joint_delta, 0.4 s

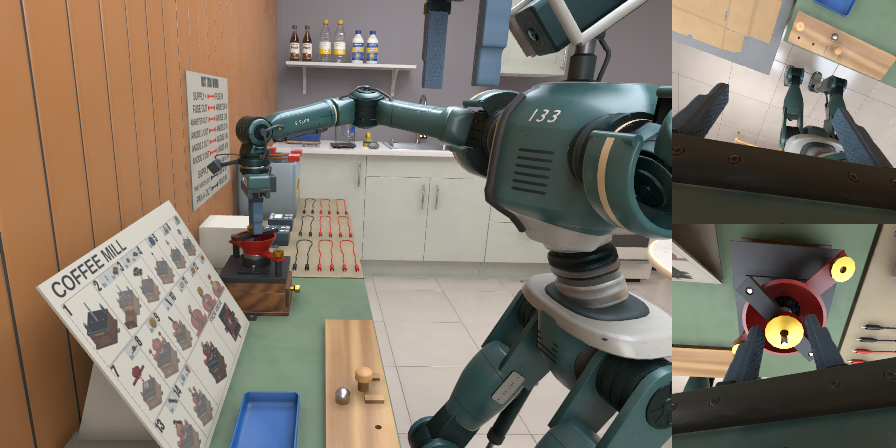R joints 103 46 -112 78 -79 79 19, 543 -315 944, 0 0 -100, 16 -99 0, 45. L joints 146 52 -105 100 -51 113 -129, 350 261 1249, 0 0 -100, 0 -100 0, 110. Torso joints 385. Base. Camera 533 688 1224, -16 -95 -26, -99 16 3

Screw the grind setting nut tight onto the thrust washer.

R491504518502490507009500 L500499500499500501500500
